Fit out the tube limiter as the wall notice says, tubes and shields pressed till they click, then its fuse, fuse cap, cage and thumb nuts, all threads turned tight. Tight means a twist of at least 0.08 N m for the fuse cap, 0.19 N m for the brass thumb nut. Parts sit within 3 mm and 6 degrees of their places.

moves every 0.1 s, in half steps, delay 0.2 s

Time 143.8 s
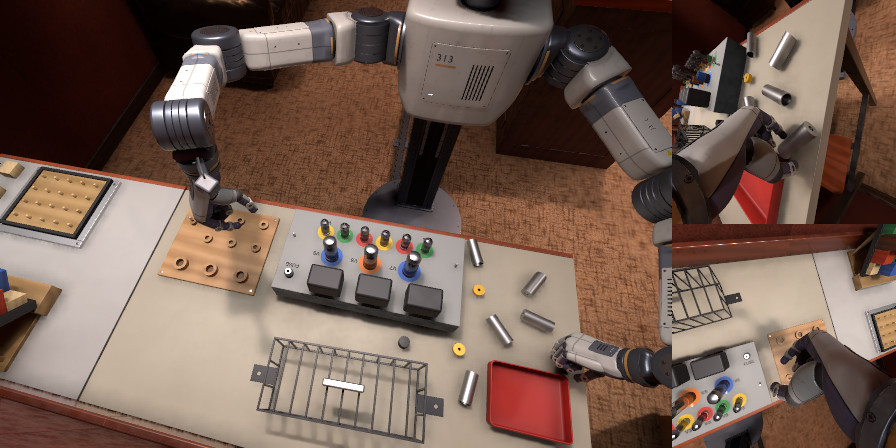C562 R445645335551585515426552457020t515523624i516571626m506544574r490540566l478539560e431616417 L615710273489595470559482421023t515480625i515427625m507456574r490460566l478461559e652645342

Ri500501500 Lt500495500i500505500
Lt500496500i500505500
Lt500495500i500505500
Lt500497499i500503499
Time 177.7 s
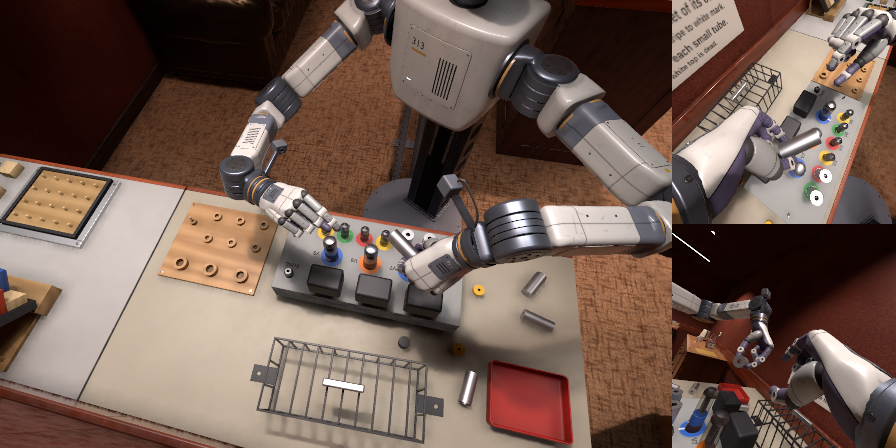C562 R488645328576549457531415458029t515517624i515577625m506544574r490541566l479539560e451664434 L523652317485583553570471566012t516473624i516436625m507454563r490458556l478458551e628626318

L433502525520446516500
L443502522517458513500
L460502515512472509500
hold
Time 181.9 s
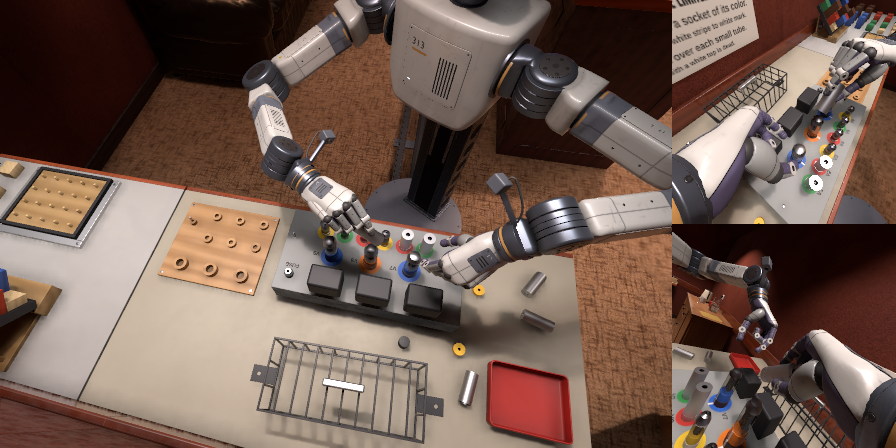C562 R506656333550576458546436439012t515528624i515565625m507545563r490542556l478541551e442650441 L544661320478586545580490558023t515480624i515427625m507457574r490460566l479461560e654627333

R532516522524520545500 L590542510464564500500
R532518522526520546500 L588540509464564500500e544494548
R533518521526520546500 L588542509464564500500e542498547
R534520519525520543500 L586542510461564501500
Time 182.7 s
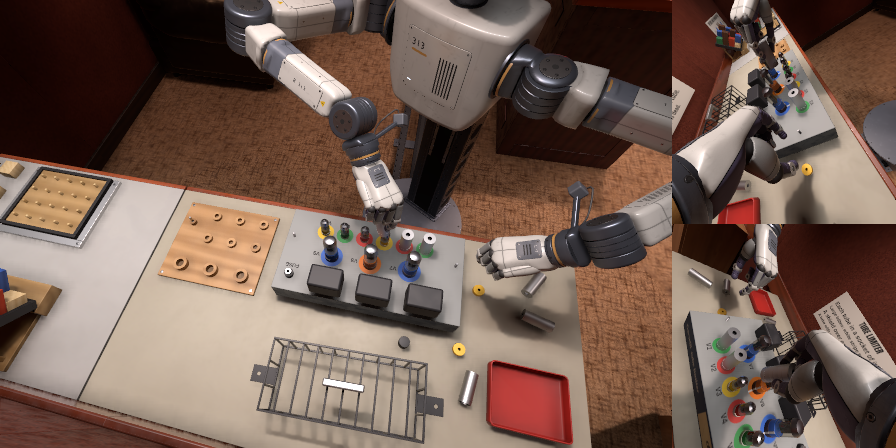C562 R516664342489598481550489414012t515528624i515565625m507545563r490542556l478541551e449606427 L579677322501600505598500481023t515480624i515427625m507457574r490460566l479461560e671625353

R514530509508506514500 L610552513462564499500
R504524506 L613556511464562500500
L617562511467556498500e530500586
L599562509475544499500
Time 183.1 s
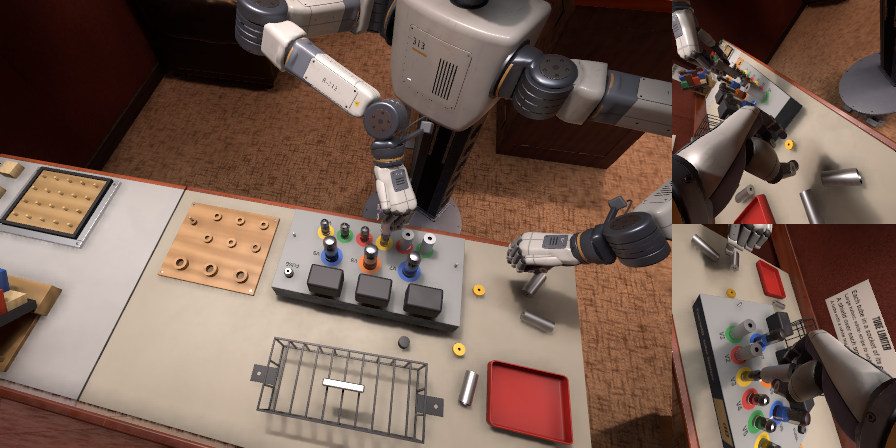C562 R519669344477597488546500411012t515528624i515565625m507545563r490542556l478541551e455603422 L599687324498598481583491445023t515480624i515427625m507457574r490460566l479461560e678624368

L573558505483530500500
L540544502
L515522499496506499500
hold
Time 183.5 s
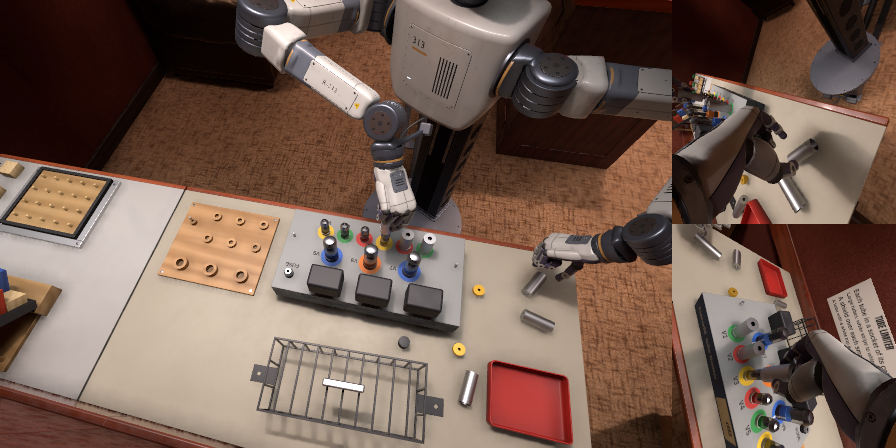C562 R519670345477597488546499411012t515528624i515565625m507545563r490542556l478541551e455603421 L614698325492595470569483430023t515480624i515427625m507457574r490460566l479461560e681624378

hold
L500500500
hold
hold
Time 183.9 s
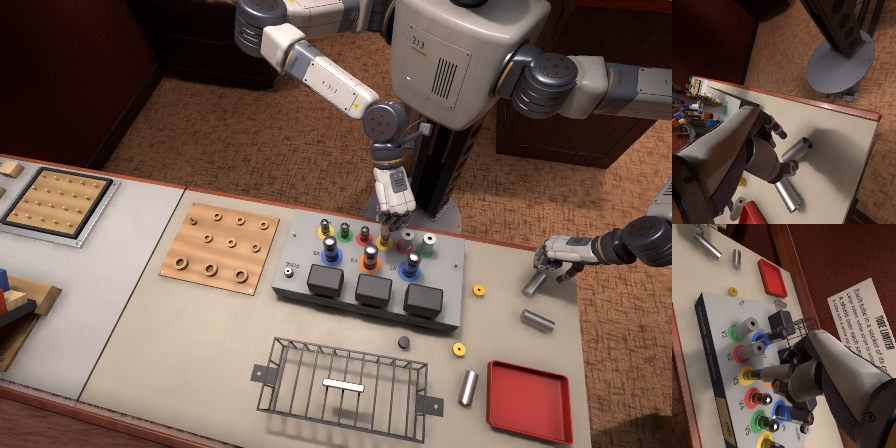C562 R519670345477597488546499411012t515528624i515565625m507545563r490542556l478541551e455603421 L614698324493595469568482429023t515480624i515427625m507457574r490460566l479461560e681624378

hold
R501520498 L499516502t500498500i500501500
R503540499499500502500 L499532502502498501500t500494499i500505499m500500499r500500499l500500499
R503558499 L499546502t500499500i500501500m500500501r500499500l501500500
R503560499 L500550500
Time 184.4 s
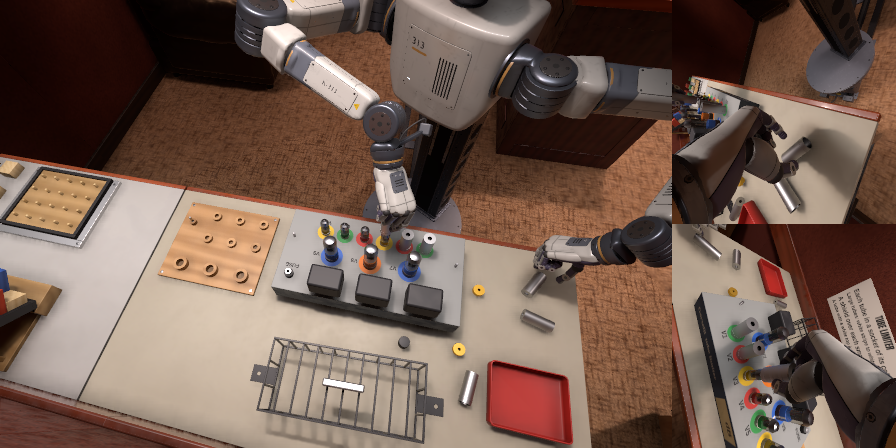C562 R519672344477597488546499411012t515528624i515565625m507545563r490542556l478541551e455605420 L614700325493595469568482429022t515479624i515427625m507457574r490460566l479461560e681624377

R501558498 L500542500r500500501
R500552500 L499532502
R500540500e500524494 L499516502
R500530500e502516494
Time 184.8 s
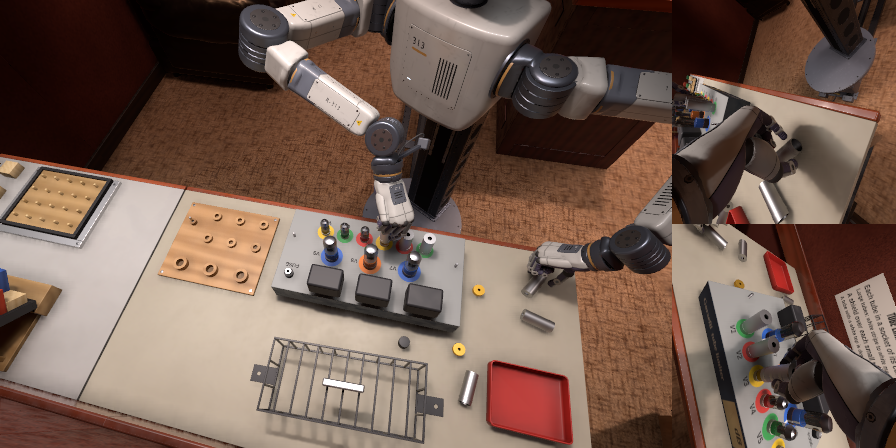C562 R519683344476596488546500411012t515528624i515565625m507545563r490542556l478541551e455613418 L614709325493595470569483430021t515479624i515428625m507457574r490460566l479461560e680625374

R500524500e501510496
R499526502
R498532499
R497538501
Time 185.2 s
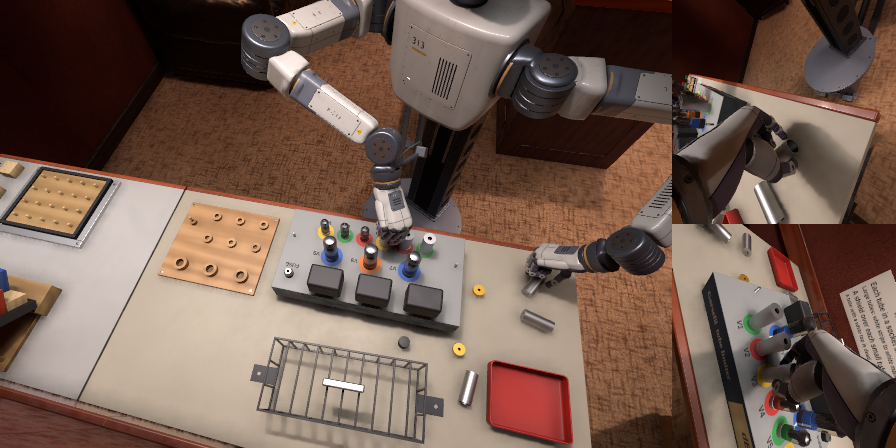C562 R520687344476596487546499411012t514528624i515564625m507545562r490542556l478541551e455615417 L614710325493595470569483430021t515479624i515428625m507457574r490460566l479461560e680625374

R497538503 L499502496
R497534503
R499518504
R499502504
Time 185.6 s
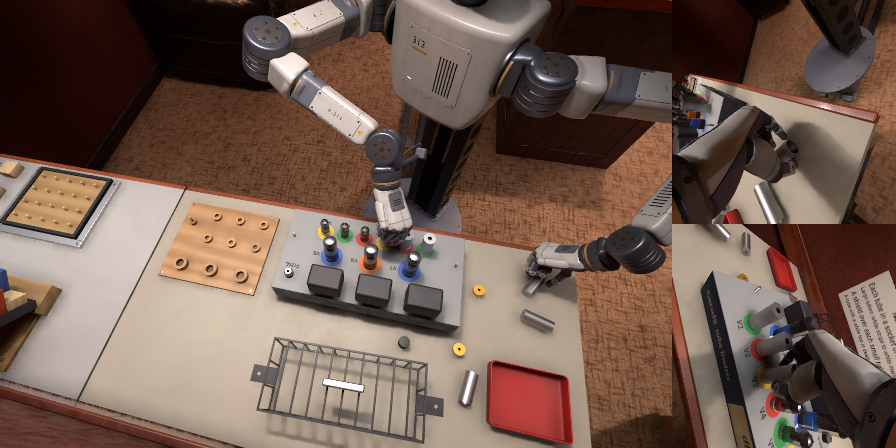C562 R520688344477596485546497411013t515526624i515563624m507545560r490542556l478541551e455616417 L614710325493595470569483430021t515479624i515428625m507457574r490460566l479461560e680625374

R499498502
hold
R499500502500500500500
hold
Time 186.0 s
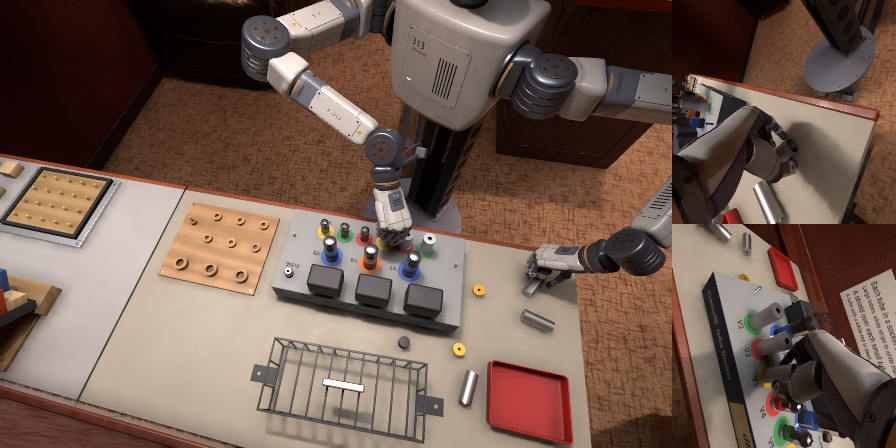C562 R520688344477596487546499411012t515527624i515564625m507545562r490542556l478541551e455615418 L614710325493595470569483430021t515479624i515428625m507457574r490460566l479461560e680625374

hold
Rt501506499i501495499 Lt500494500i499505500
Rt500499500i500499500
Rt500498500i500502500 Lt500495500i500505500
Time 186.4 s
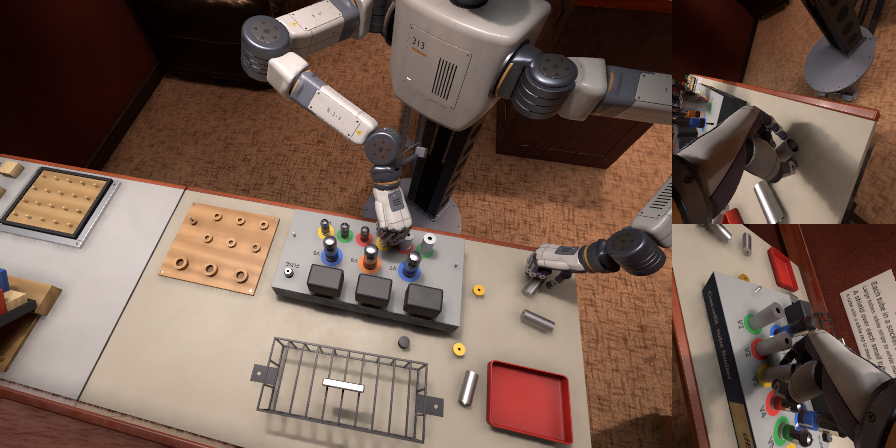C562 R520687344477596487546499411013t515527624i515564625m507545562r490542556l478541551e455615418 L614710325493595470569483430019t515478624i515429625m507457574r490460566l479461560e680625374

Rt500496500i500504500 Lt500495500i500505500
Rt500491500i500510500m500500502r500499502l500499501 Li500505500
Ri500510500m500500505r500497503l501498505 Lt500498499i500503499
Rm500499506r500499506l500499504 Lt501494498i501506498m500500498r500500498l500500499
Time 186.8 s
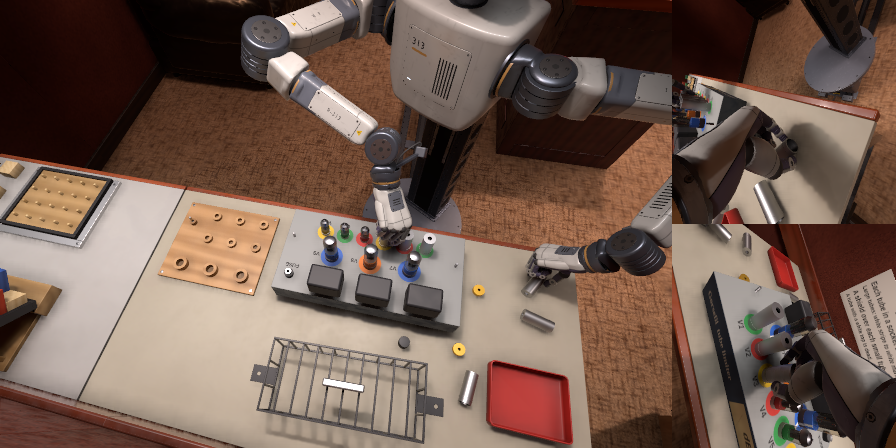C562 R520687344477596487546499411020t515522624i515570625m507545563r490542557l478541551e455615418 L614710325493595470569483430012t515473625i515434626m507457574r490460566l479461560e680625374

Ri500502500m499499510r500499504l500499503 Lt501489497i502510497m500500497r500500497l500500497
Rm499501509l500500503 Lt501488497i502511497m500500497r500500497
Rm499502509r500500502 Lm500500497r500500497l501500497
R499496497m500501509r500500502l500501503 L496486501m500500497r500500497
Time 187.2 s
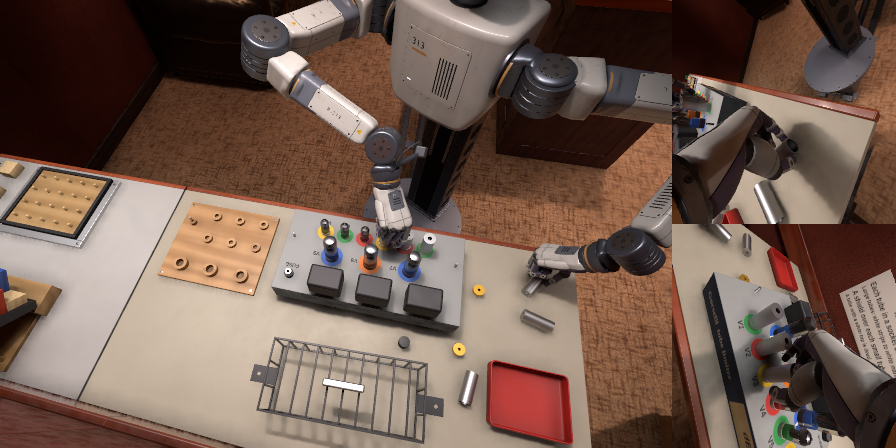C562 R520687344477596487546499411028t514517624i515576625m506543571r490540562l478539556e455615418 L614710325493595470569483430011t515472624i515435625m507457572r490460564l479461557e680625374

R499480497m500501508r500500502l501500502 L489460502500502500500m500500497r500500497l501499498
R492456493501500496500r500500502 L466436511497506503500m500500497r500500497l500500498
R480430491498500489500m500501500r500500502e485462531 L435426527492512510500e505504515
R465416485495500479500m500500496l500499501e469468548 L408426541488516515500m500500497r500499497l500500498e504510506
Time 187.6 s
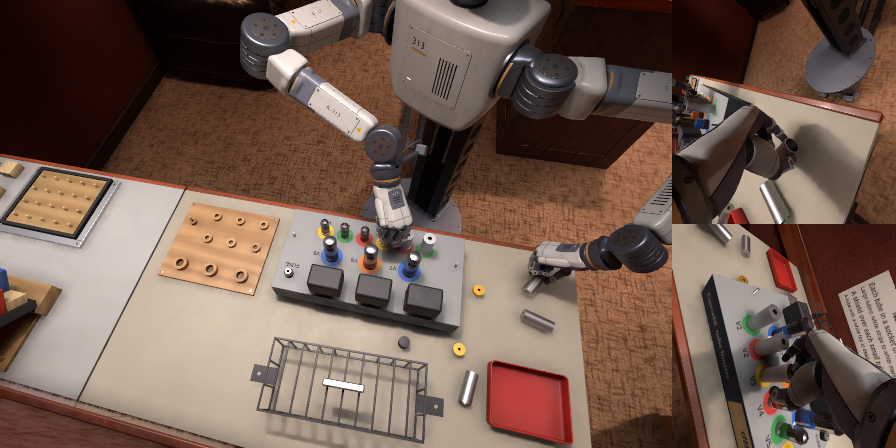C562 R519683344477597487546499411029t514517624i515576625m506544580r490540564l479540559e454612419 L612704325492595470568483429011t515472624i515435625m507457568r490460560l479461554e680624376

R450412480493500468500m500499495e456484563 L394430546485520518500e498514493
R443420475492500459500m500499498e450508567 L391436543484524520500m500500497e493514478
R438426471489500454500m500500498e453522564 L388442538483526524500m500499498r499499499l500499499
R438430471488500451500m500500499e457540559 L386444533482528525500
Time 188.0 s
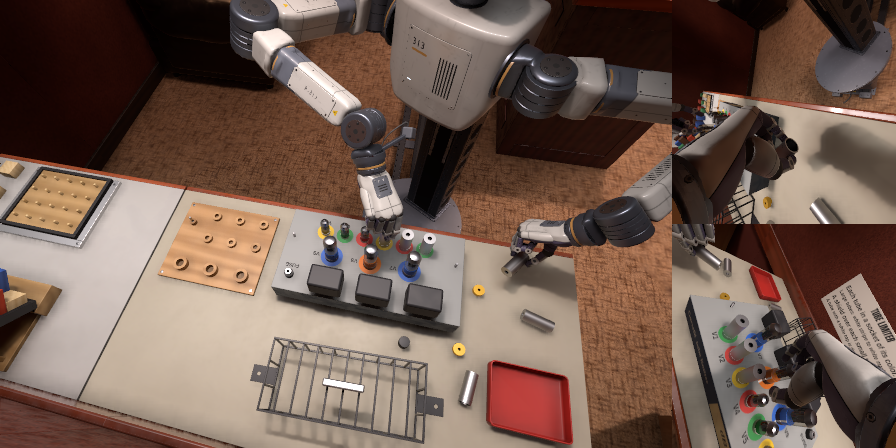C562 R512667340496598483544487411028t515517624i515576625m506544576r490540566l479539560e447609429 L593690333478590463561483422011t515472624i515435625m507457565r491459557l479461552e680626375

R436430470488500451500 L382444525480530527500
R436432472490500452500 L381446516480532527500m500499499r500499499l500499499
R434432470489500454500 L379448505479532528500
R439436469490500458500 L379452492479532528500
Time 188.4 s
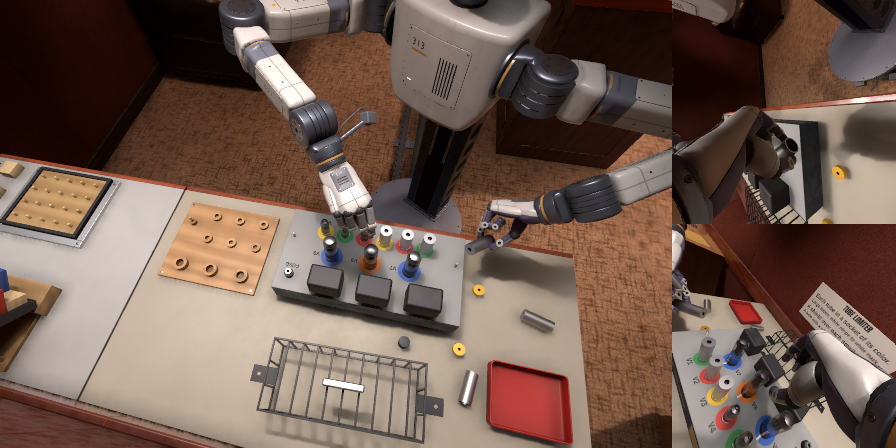C562 R501654335526593476537467413029t515517624i515576625m506544575r490540566l479539560e440618439 L570679338456580458548481414011t515472624i515435625m507455563r490458557l478459551e676629362

R446444472493500468500 L379454481479532528500
R461456477496498477500 L379456475480530527500
R481474482496498488500 L379456469480530527500
R494490487498500493500 L380458467480528525500
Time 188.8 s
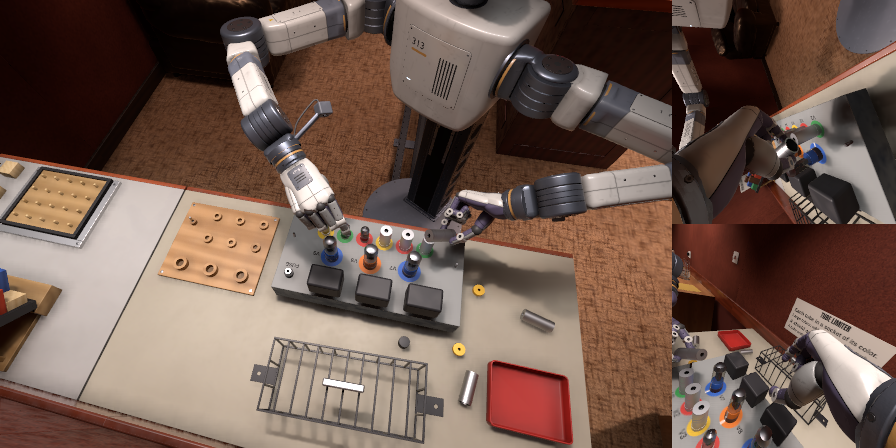C562 R492642329547584472528456415029t514517624i515576625m506544574r490540566l479539560e439629440 L546669336435564460533476409011t515472624i515435625m507455563r490458556l478459551e663628342

L381458465481526523500
L381458465484522522500e399486431
L386458467487520519500
L402464471488516515500
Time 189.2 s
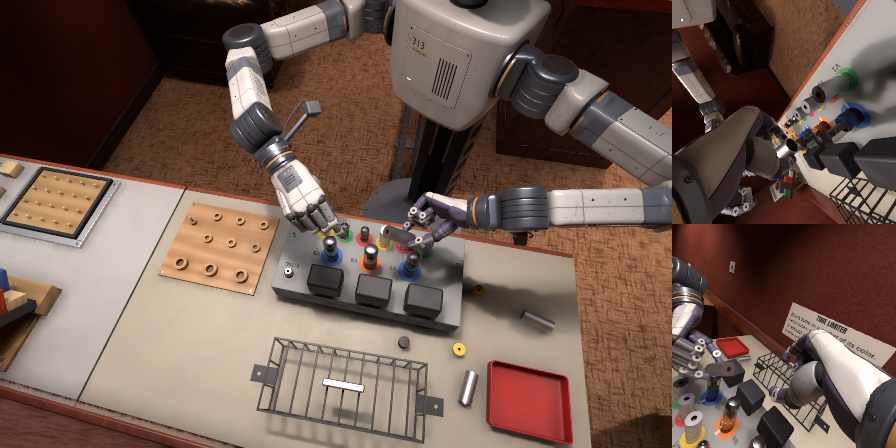C562 R491641327549582471527454415029t515517624i515576625m506544575r490540566l479539560e439630439 L522661329420549466521469407011t515472624i515435625m507455563r490458556l478459551e645627326

L425472479492510510500
L452482487495506507500
L479492494
L494498498
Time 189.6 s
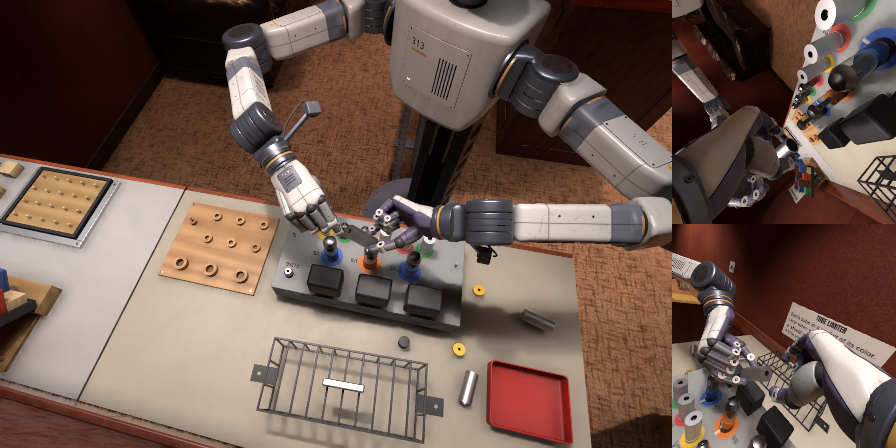C562 R491641328549582471527454415029t515517624i515576625m506544575r490540566l479539560e439630439 L506655325414541470515465408011t515472624i515435625m507455563r490458556l478459551e631625319

hold
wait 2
R517520494499500496500t501505500i500496500
R534540489498498493500e507522488
R543550488498498493500t500505500i500496500
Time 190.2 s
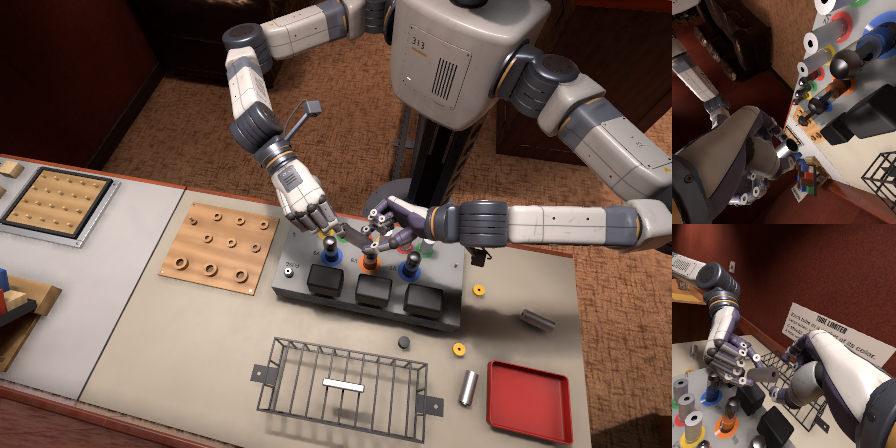C562 R491641328549582471527454415028t515517624i515576625m506544574r490540566l479539560e440630438 L505654325414541470515465408011t515472624i515435625m507455563r490458556l478459551e630625319

R533538491t500504500i500496500
R521520495501500498500t500504500i500496500
Rt500504500i500496500
Rt500504500i500496500
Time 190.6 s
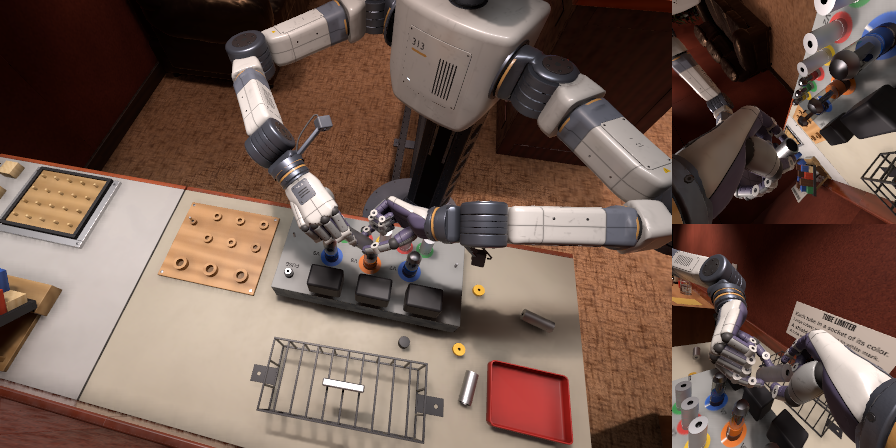C562 R498649325553580471526452416019t515523624i515571625m506543574r490540566l479539560e441634436 L506654325414541470515465408011t515472624i515435625m507455563r490458556l478459551e630625319

Rt500504500i500496500
Rt500504500i500496500
Rt500499500i500496500
Rt500502499i500498499
